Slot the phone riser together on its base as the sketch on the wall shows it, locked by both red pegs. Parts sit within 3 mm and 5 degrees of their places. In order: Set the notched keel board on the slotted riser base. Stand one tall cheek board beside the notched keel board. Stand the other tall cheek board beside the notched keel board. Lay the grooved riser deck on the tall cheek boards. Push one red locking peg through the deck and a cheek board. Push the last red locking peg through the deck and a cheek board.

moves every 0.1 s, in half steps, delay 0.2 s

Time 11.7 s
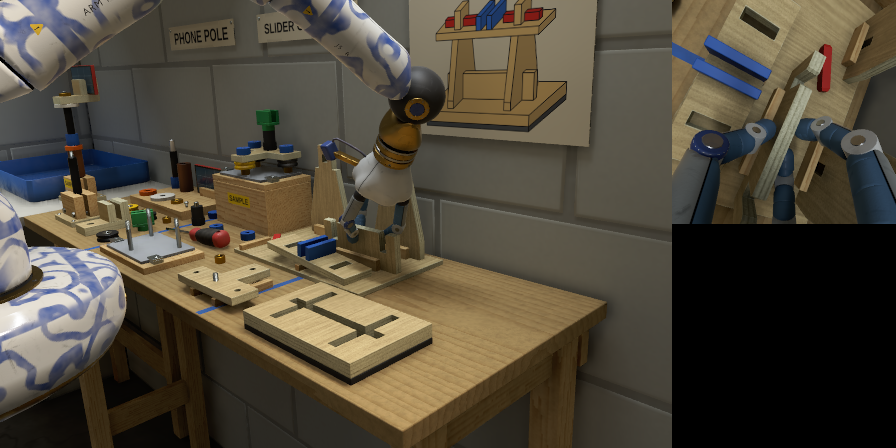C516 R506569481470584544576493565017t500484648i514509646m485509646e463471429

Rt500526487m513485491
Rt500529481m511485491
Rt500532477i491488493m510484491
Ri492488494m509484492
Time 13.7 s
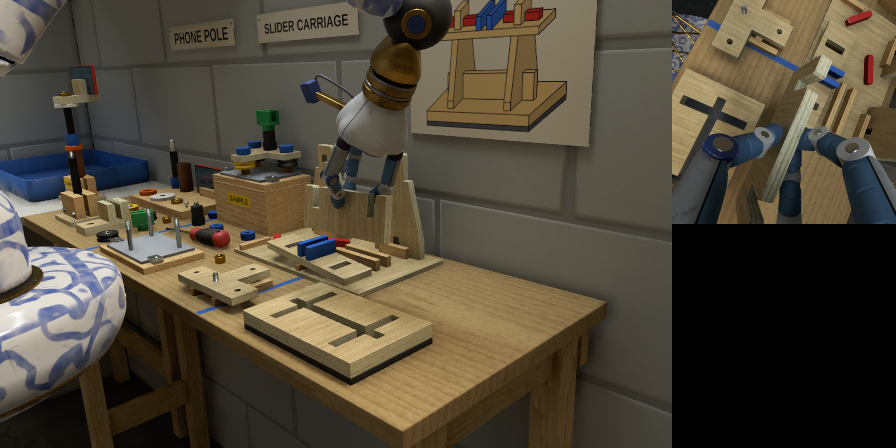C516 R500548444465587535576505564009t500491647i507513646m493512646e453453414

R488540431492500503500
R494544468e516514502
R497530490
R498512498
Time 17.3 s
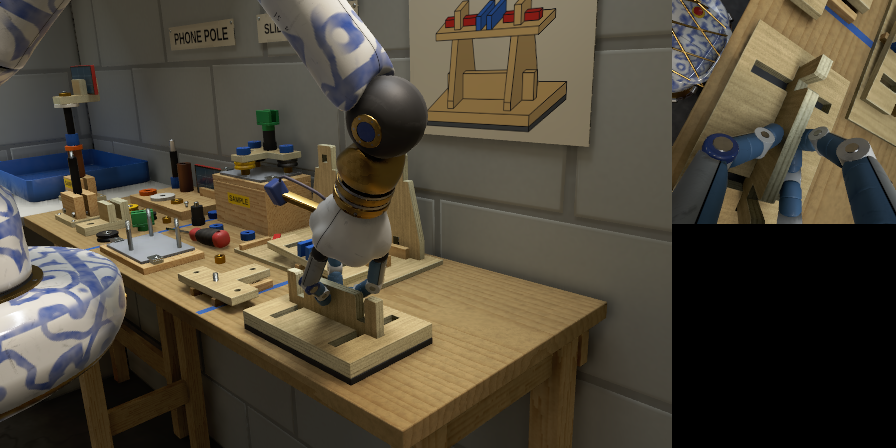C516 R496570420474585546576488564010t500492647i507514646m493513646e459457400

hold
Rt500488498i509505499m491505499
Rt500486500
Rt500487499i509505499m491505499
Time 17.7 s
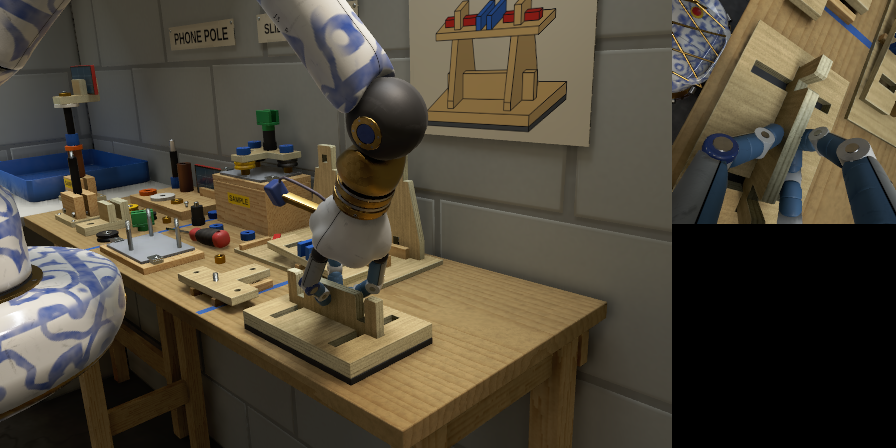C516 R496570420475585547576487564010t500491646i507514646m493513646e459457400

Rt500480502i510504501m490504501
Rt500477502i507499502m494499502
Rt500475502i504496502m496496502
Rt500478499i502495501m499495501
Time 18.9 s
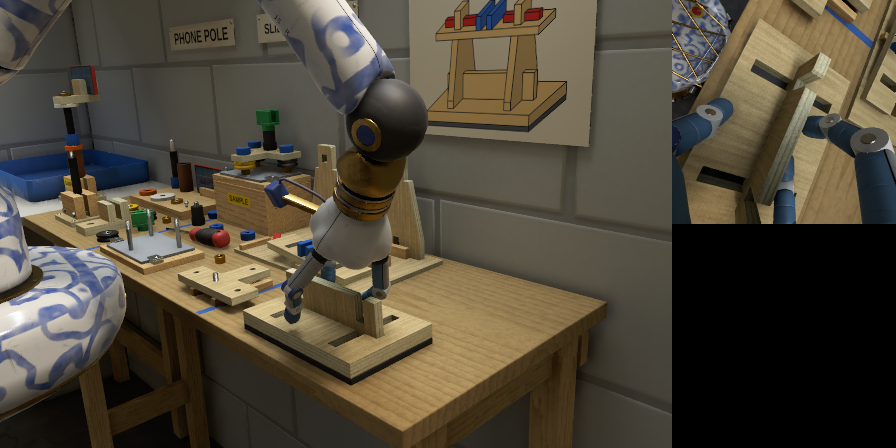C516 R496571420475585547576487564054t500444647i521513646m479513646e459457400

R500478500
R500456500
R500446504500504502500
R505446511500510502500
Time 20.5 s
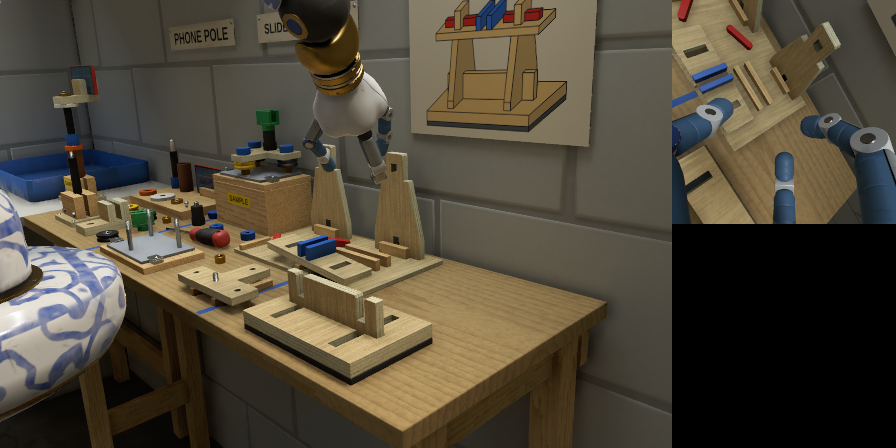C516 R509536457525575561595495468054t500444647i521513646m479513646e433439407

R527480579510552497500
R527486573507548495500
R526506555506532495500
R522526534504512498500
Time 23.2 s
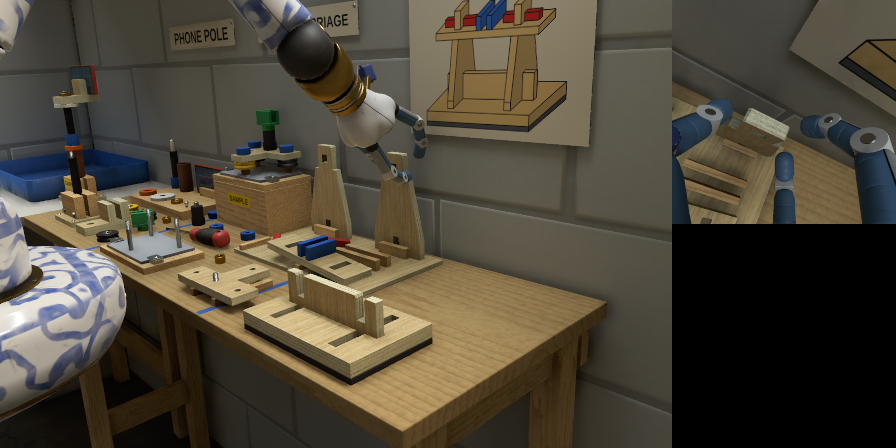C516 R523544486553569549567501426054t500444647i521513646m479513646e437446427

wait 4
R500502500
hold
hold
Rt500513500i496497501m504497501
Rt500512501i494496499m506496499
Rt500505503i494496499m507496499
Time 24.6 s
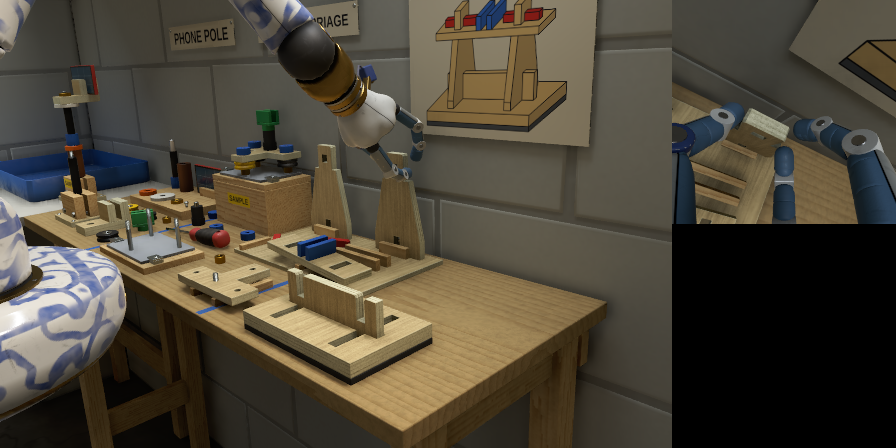C516 R523544486553569549567501426037t500454649i515508646m486508646e437446427

Rt500506502i493495497m507496497
Rt500509501i493495497m506495497
Ri495495497m506495497
Rm506494496
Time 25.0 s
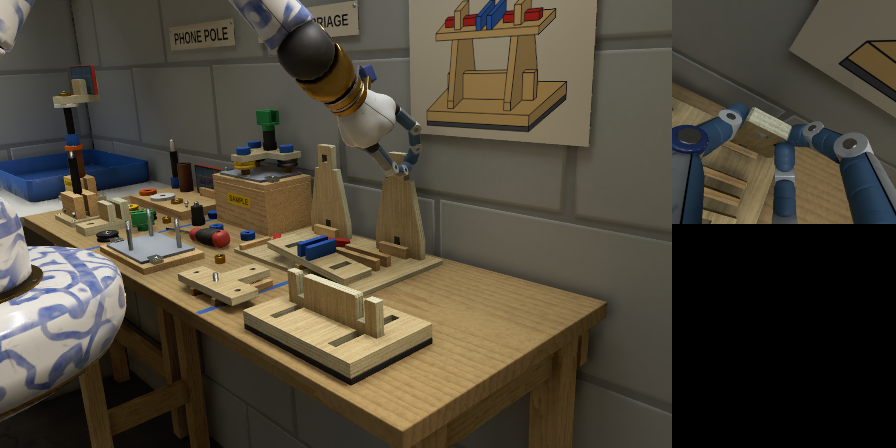C516 R523544486553569549567501426024t500457653i508506644m493505643e437446427

Ri496495497m506493495
R500500500m507492494
R498484500
R498464496500502500500
R494450481500514500500
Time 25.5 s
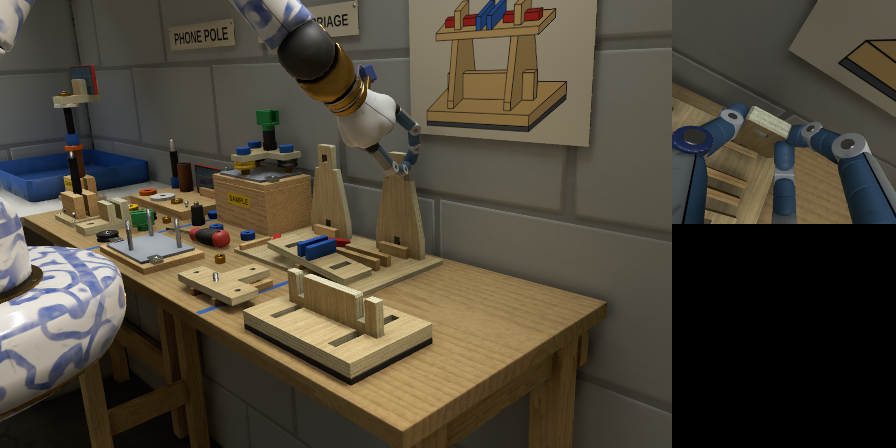C516 R523544485553569549567501426023t500457653i507505644m494504643e437446427

R488442463500526498500
R476440444500540498500
R469442427500550500500
R468448417500556500500e426470470
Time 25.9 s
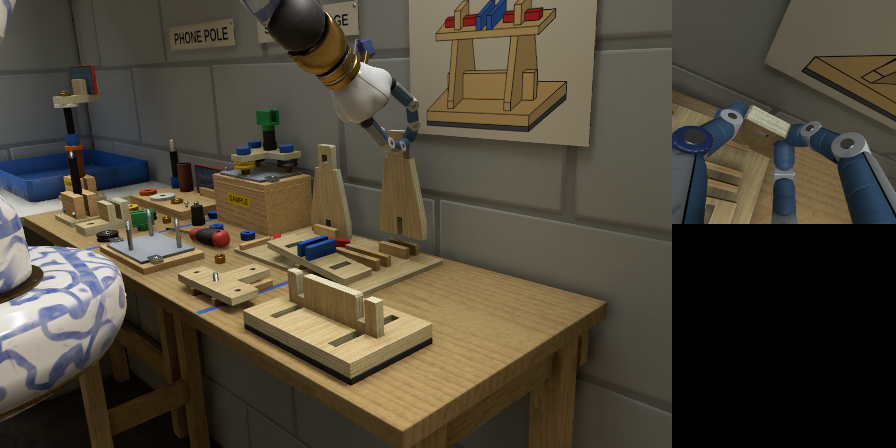C516 R522533481558569544559501420023t500457653i508504644m494503643e432441419

R470454411498558500500
R468460413498556500500
R469464409498556500500
R469470409498558500500
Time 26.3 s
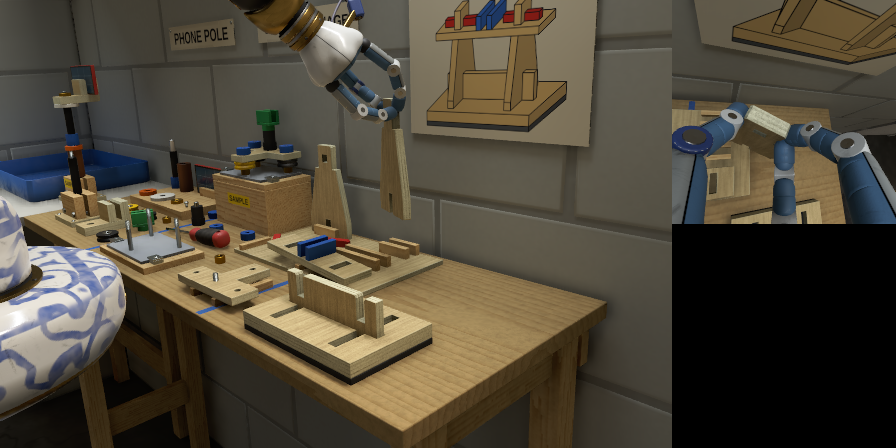C516 R516520463571568518524501403023t500457653i508504644m494503643e416434412

R469476409498558500500
R469482407498558500500
R469490405498558500500
R469504405498558500500
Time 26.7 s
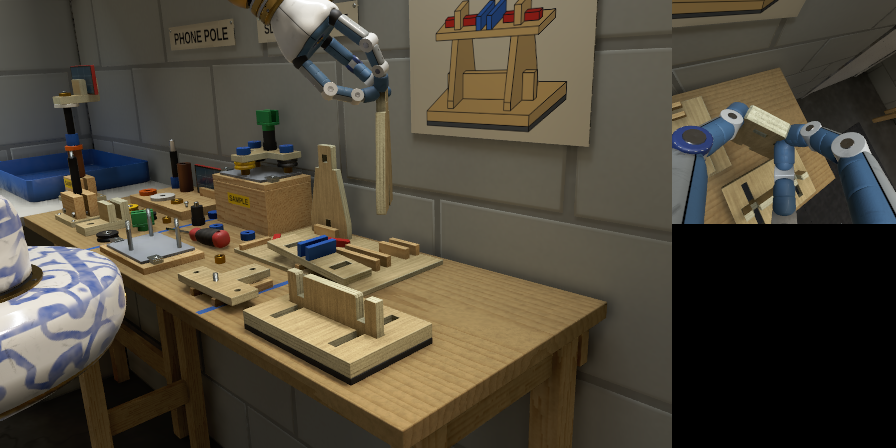C516 R510512442572568487482500402023t500457653i508504644m494503643e409432406

R471518405498556500500
R474534412498550502500
R477548426498542502500
R484554451498528500500
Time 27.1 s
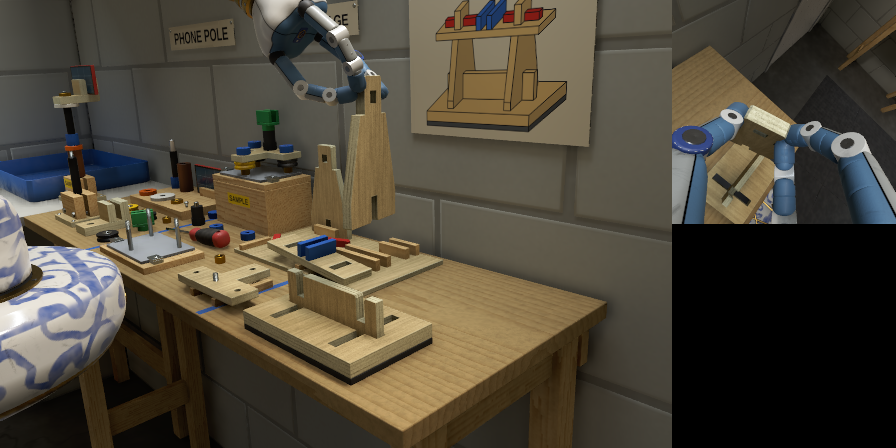C516 R503512420561568458443501418023t500457653i508504644m494503643e408432404

R492552479
R497532494500504502500
R500512498
R500504498500500500500
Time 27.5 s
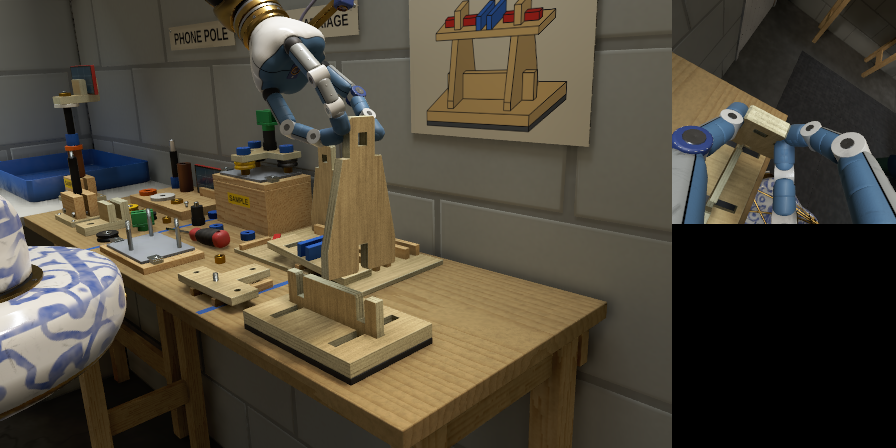C516 R500523409550568446427500431023t500457653i508504644m494503643e413433408

R498502500
hold
hold
hold
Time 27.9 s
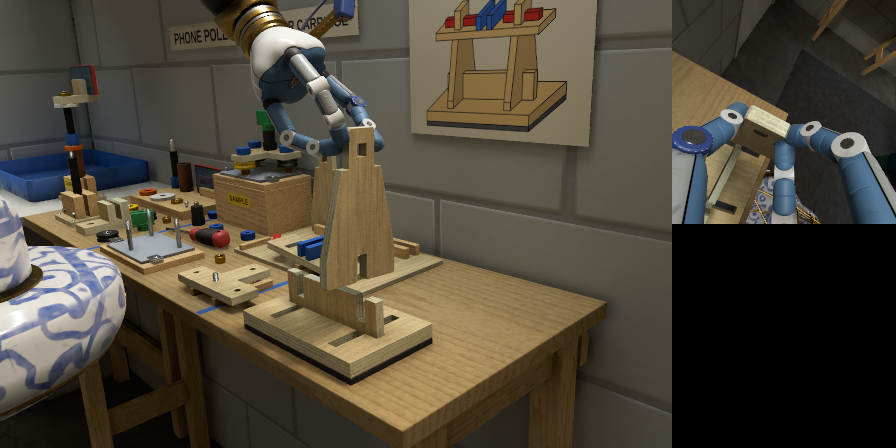C516 R500524408550568446427499432023t500457653i508504644m494503643e413433409

R502510498502500498500
R502518498505498493500
R500522498505498493500
R498522498504498496500
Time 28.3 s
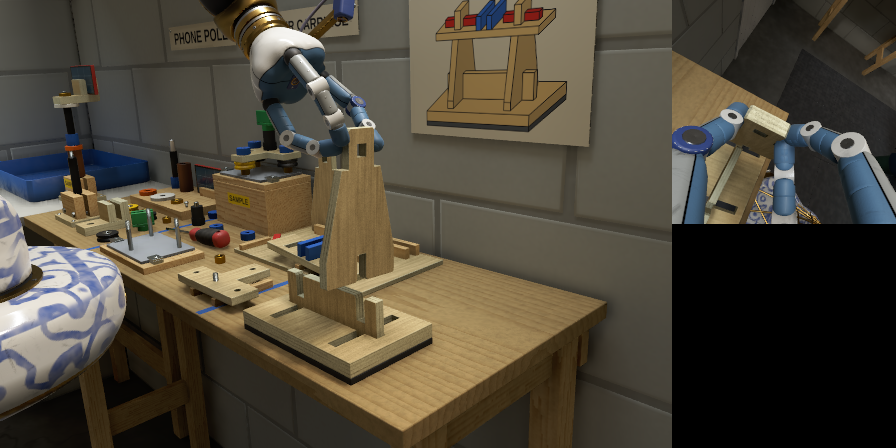C516 R500525408550568446427500432023t500457653i508504644m494503643e414433409

R498524500
R500522500502500500500
R500514500
hold
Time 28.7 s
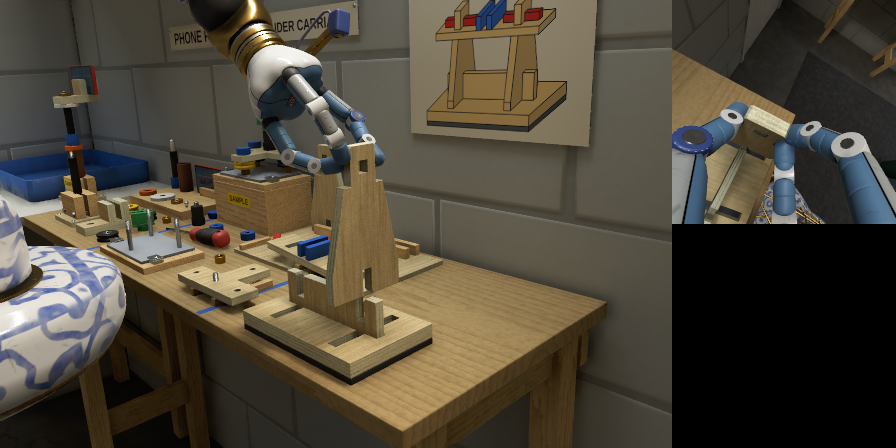C516 R500529408553568449428505431023t500457653i508504644m494503643e415434410

hold
hold
R500516500
R498528498
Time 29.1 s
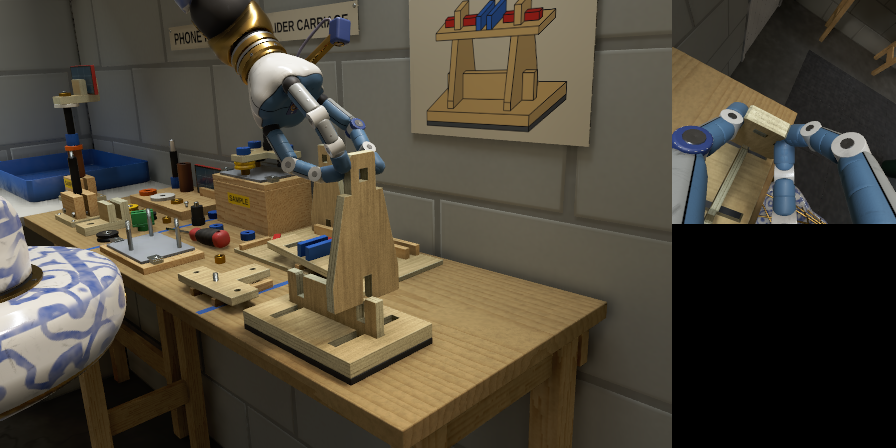C516 R500531408553568449427505431023t500457653i508504644m494503643e415434410

R498532498
R500528498502500498500
R500528500
R500526500
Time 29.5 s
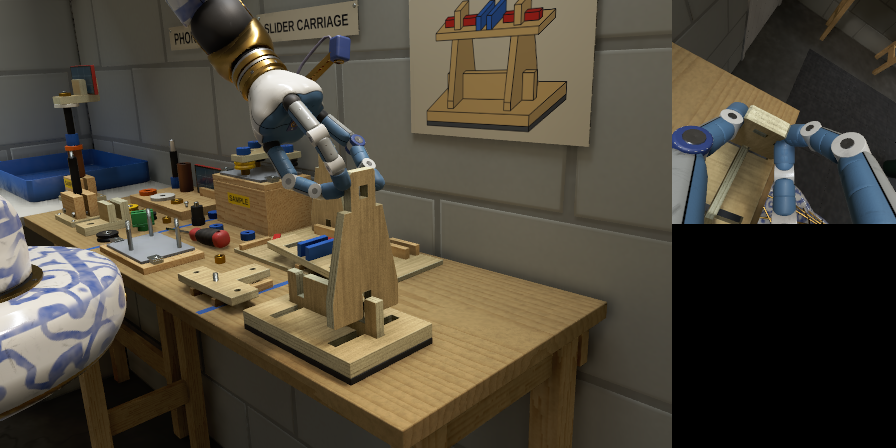C516 R500536408553568449427505431023t500457653i508504644m494503643e418435413

R500524500
R500522500
R500522500
R500522500
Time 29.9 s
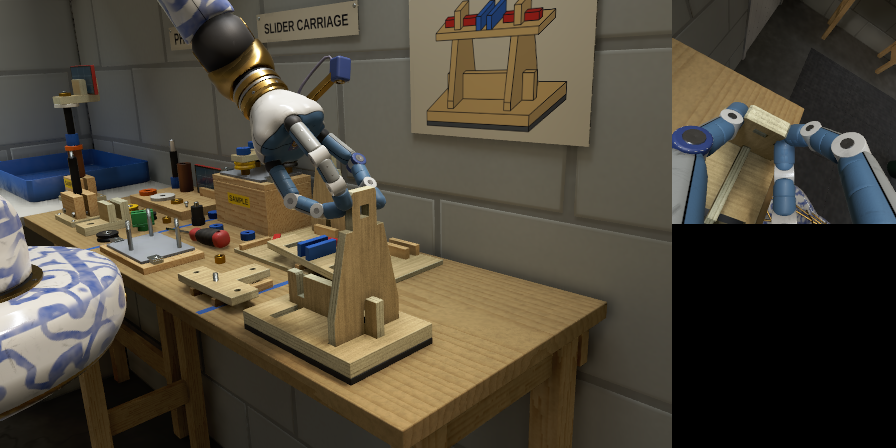C516 R500541408553568449427506431023t500457653i508504644m495503643e421436416

R498516500
hold
Rm506496497
hold
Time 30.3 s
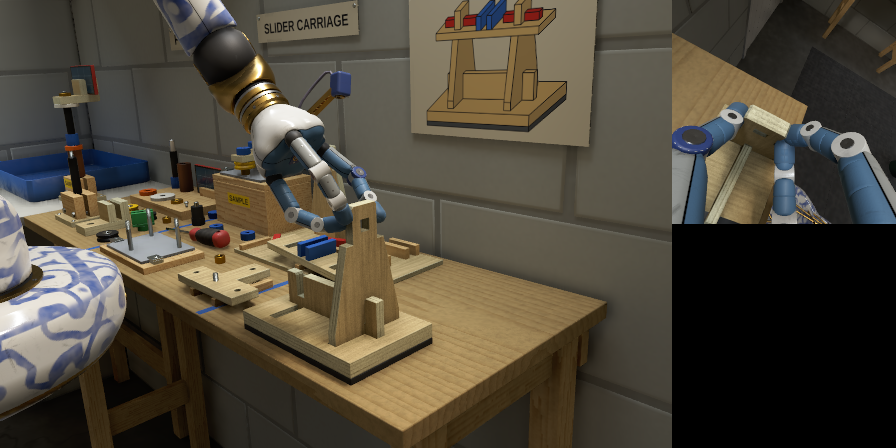C516 R500545408553568449427506431023t500457653i508504644m495503643e424437418

hold
hold
Rt500488499i504503500m494502501
Rt500491499
Rt500494498i504503500m494503501
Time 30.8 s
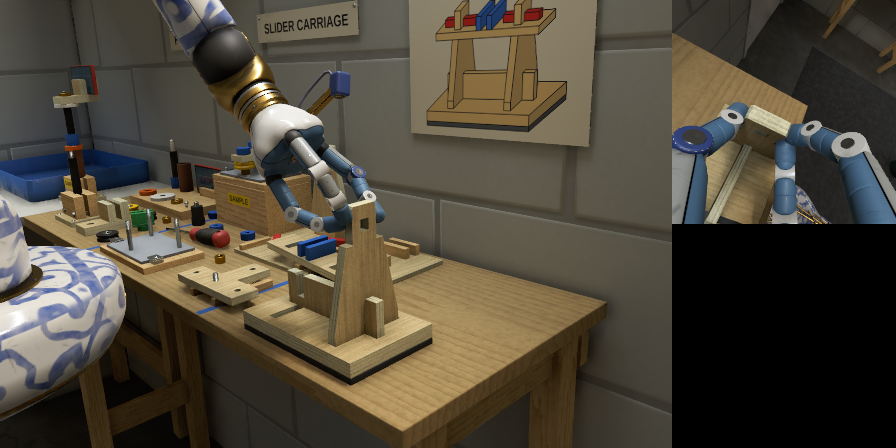C516 R499545408553568450427506431023t500457653i508504644m495504643e423437418

Rt500496497i504502499m494504501
Rt500496497i506503501m493504502
Rt500496497i507504502m493504502
Rt500496497i508505503m492504502
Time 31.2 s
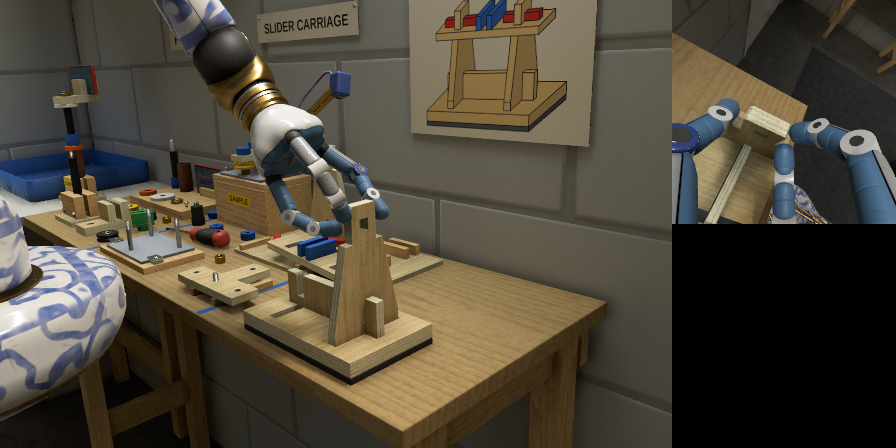C516 R499545408553568450427506431038t500447651i513507644m488507644e423437418

Ri505503502
Rt500499498m496502501
hold
hold
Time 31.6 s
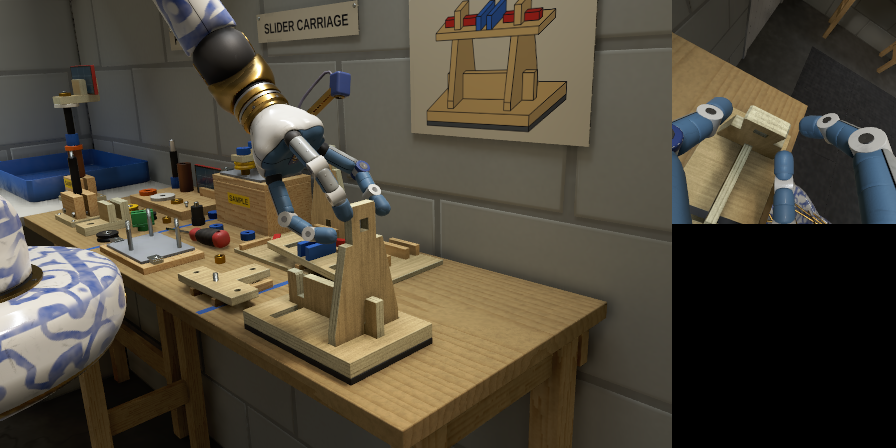C516 R499545408553568450427506431053t500443647i521512647m480512646e423437418

hold
hold
hold
R496490504
R489476511
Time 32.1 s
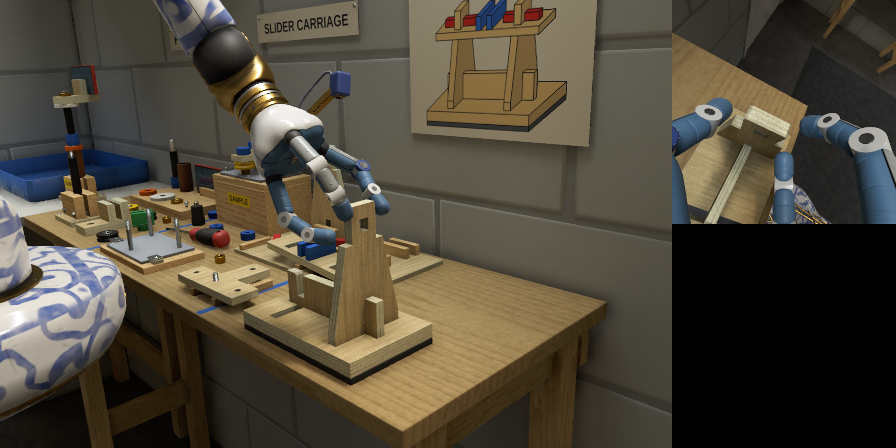C516 R499545408553568450428506431054t500443646i521512647m479512647e423437418

R484462516
R484452522500496502500
R486452540500482502500
R489458564498468500500
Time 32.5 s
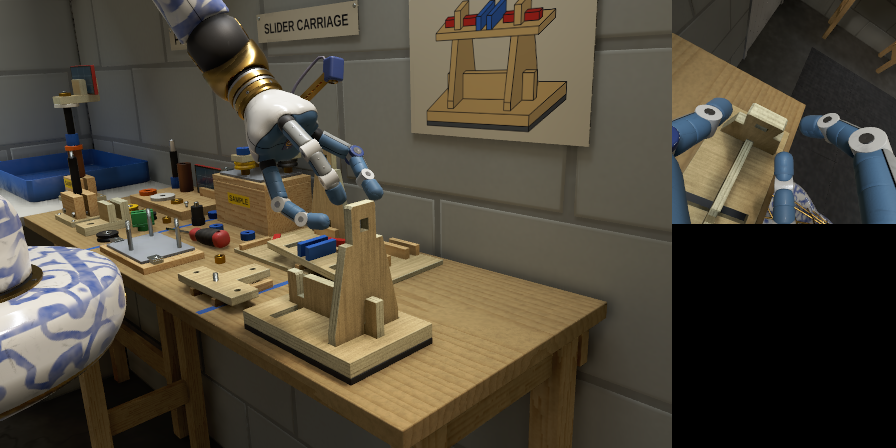C516 R497539410554568450428506431054t500443646i521512647m479512647e419435415

R490468588498456500500
R492478604498448502500
R490486610498444502500
R491494614500444502500
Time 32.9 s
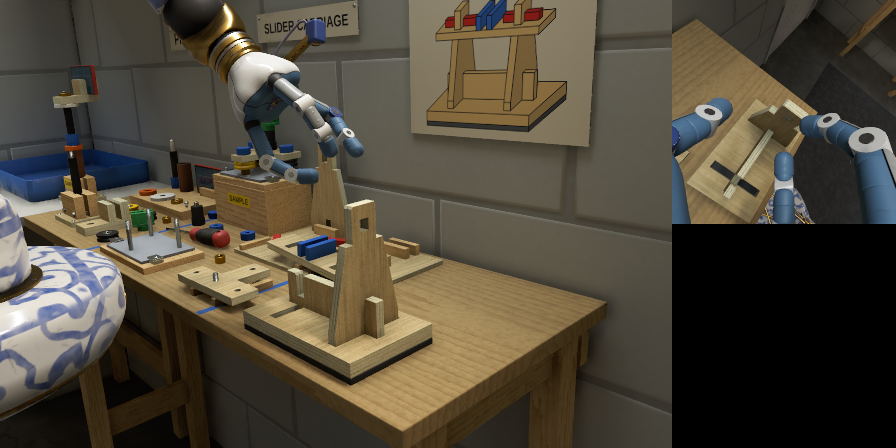C516 R495529424563568462445505417054t500443646i521512647m479512647e410433409

R491500616500444502500
R491502616500444500500
R491504616500444500500
R491508616500444500500
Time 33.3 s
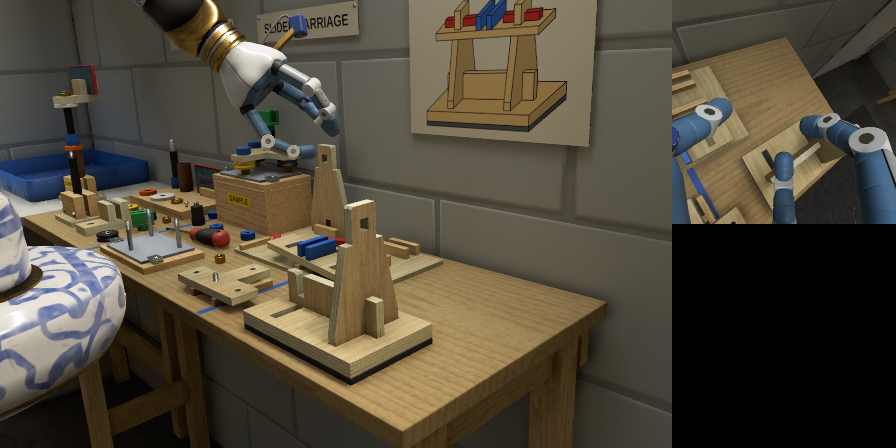C516 R492527449572569490483503401054t500443646i521512647m479512647e408432408

R493510616500446502500
R493512616500446502500
R491514616500446500500
R493514612500448500500
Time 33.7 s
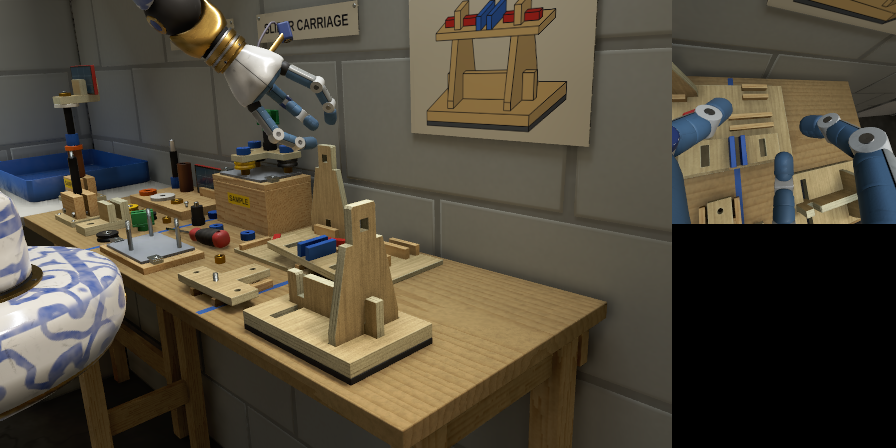C516 R490527476570569519524502403054t500443646i521512647m479512647e410433413

R496514605500454500500
R499516593500460500500
R506526566500474500500
R514534539502488500500
